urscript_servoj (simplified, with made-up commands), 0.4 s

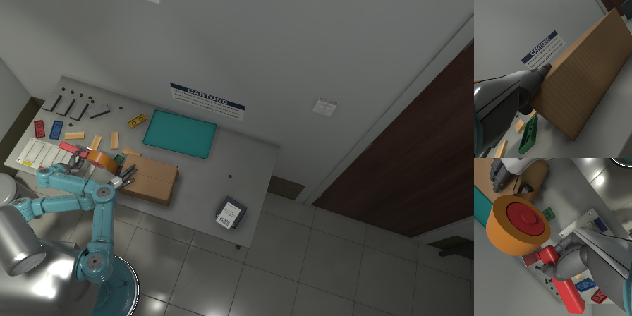R joints 83 -7 -88 77 23 -98 -94, 600 37 180, 98 -19 -4, -7 -13 -99, 15, tips 20 33 123, 19 66 126, 4 60 125. L joints 54 0 -78 85 -9 -52 62, 516 -170 46, 38 -27 -88, -74 48 -47, 29, tips 56 -104 75, 26 -143 97, 4 -153 102. Torso joints 260. Base. Camera -28 -658 1758, 41 -3 -91, 11 -99 8
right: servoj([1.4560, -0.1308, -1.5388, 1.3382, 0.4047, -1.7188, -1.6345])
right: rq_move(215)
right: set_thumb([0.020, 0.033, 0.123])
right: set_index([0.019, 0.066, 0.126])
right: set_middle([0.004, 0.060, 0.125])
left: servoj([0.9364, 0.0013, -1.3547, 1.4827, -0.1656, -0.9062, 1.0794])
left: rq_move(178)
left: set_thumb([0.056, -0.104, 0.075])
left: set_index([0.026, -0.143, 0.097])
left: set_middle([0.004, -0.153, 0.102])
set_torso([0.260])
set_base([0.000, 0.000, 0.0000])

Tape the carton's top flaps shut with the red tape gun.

right: servoj([1.4580, -0.1396, -1.5558, 1.3061, 0.4082, -1.7200, -1.6680])
right: rq_move(254)
right: set_thumb([0.006, 0.057, 0.113])
right: set_index([0.020, 0.042, 0.117])
right: set_middle([0.004, 0.054, 0.122])
left: servoj([0.9412, -0.0091, -1.3615, 1.4464, -0.1454, -0.9088, 1.0675])
left: rq_move(182)
left: set_thumb([0.055, -0.103, 0.076])
left: set_index([0.026, -0.140, 0.099])
left: set_middle([0.005, -0.151, 0.104])
